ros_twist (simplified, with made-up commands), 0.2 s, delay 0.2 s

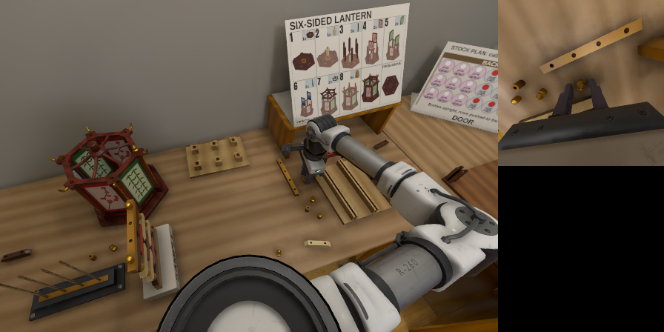R 709 -196 26, 0 0 -100, 99 14 0, 30. Base. Head 0 52. Camera 245 0 679, 62 0 -79, 0 -100 0

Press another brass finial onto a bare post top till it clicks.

twist: {linear: {x: 0.000, y: 0.000, z: 0.000}, angular: {x: 0.00, y: 0.00, z: 0.00}}
gripper: {position: 0.000}
cmd_vel: {linear: {x: 0.000, y: 0.000}, angular: {z: 0.00}}
head: {pan: 0.00, tilt: 0.00}
